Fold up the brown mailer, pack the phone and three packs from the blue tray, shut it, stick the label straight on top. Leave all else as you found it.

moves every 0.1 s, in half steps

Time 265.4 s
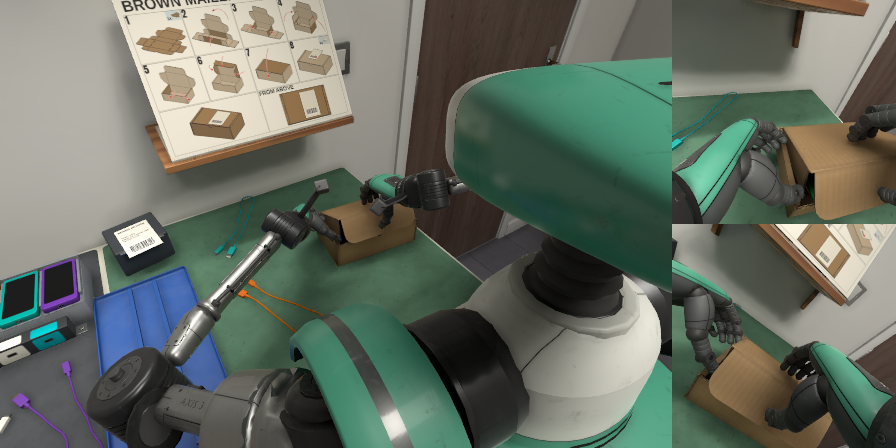C539 R522634424486595527455469584059t516508624i521582625m504582625r487582622l472584609e625588401 L494642419559574532550497414065t516493625i521413625m504413625r488413622l472411609e440613306

Lt496499499i498501500
Rt498507500 Lt498496499i499503500m500502500
Rt498507500 Lt499491499i500506500m500503500
Rt498507500
Rt499507500 Lt497494500i499505500m500501500
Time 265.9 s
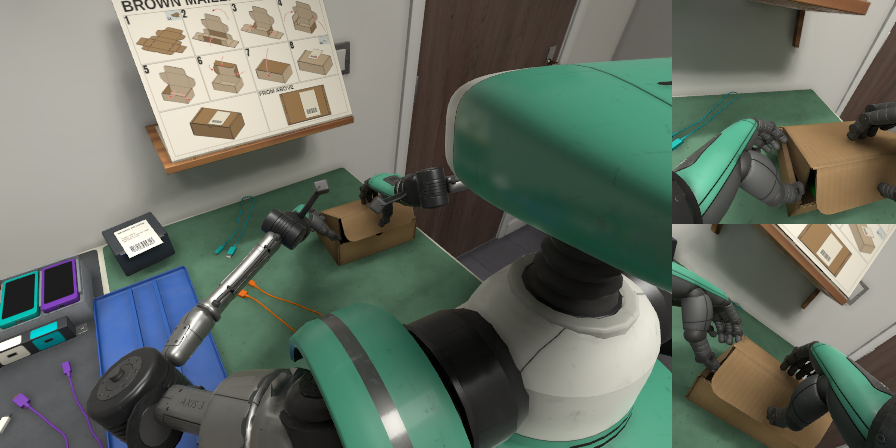C539 R522634424486595527455470584056t514511624i521582625m504582625r487582622l472584609e625588401 L494642419559574532551497414059t519489624i523413625m504415625r488413622l472411609e440614306

L500520500t497499500i498503500m500499500
Lt496500500r500501500l500504500
Rt500506500 Lt496501500r500499500l500499500
R498502504504500502500t501503500i500497500m500497500r500497500l500496500 Lt496502500i498502500
R504500499523498511500t501500500i500491500m500492500r500491500l500494500 Lr500499500
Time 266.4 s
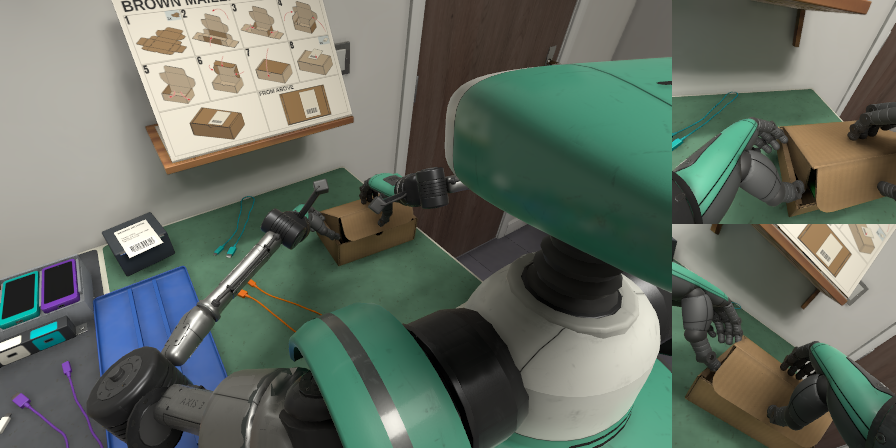C539 R522634424486595527455469584054t514512624i521581625m504581625r487581622l472584609e625588401 L494642419559574532551497414060t519489624i523413625m504415625r488413622l472411609e440614306

R511498495537496520500t501505499i500498500m500500501r500495500e528518487 Lt496502500
R508498497530496518500t501509499i500499500m500502500 Lt496502500m500499500
R501498504517498510500 Li498501500
R497500510511498505500t499510500i500498500m500498500r500498500l500498500 Lt496503500i498501501
R495500511511500505500i500497500
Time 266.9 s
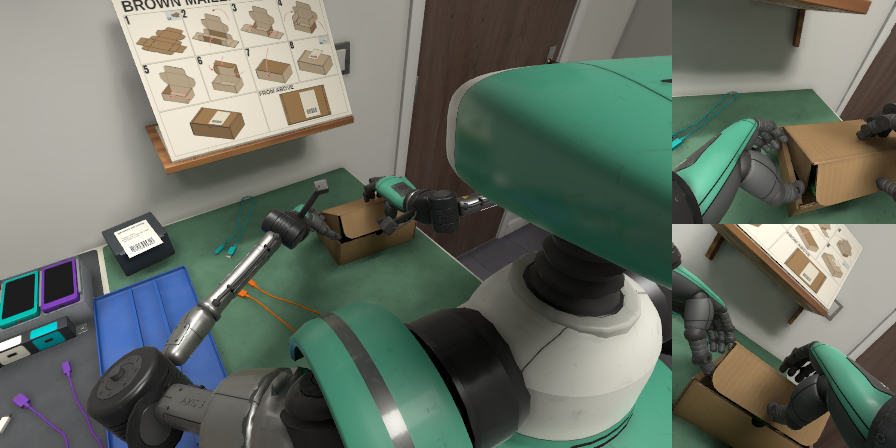C539 R523632424475586545458448574047t516516624i521577625m504580625r487576622l472578609e629591399 L494642419559574532551497414060t519489624i523413625m504414625r488413622l472411609e440613306

R495502511512500506500t499506500i500498500l500498500
R495502511513500508500
R496504508515500511500
R497506507517500510500
hold
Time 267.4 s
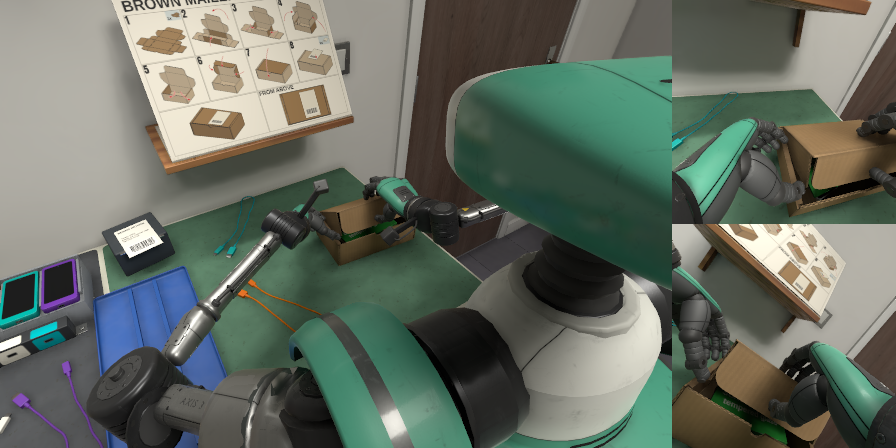C539 R522632425469578555462437568041t516520624i521575625m504577625r487574622l472576609e629594398 L494642419559574532551497414061t519490625i523413625m504414625r488413622l472411609e440613306

hold
hold
hold
hold
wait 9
R500510503508500504500
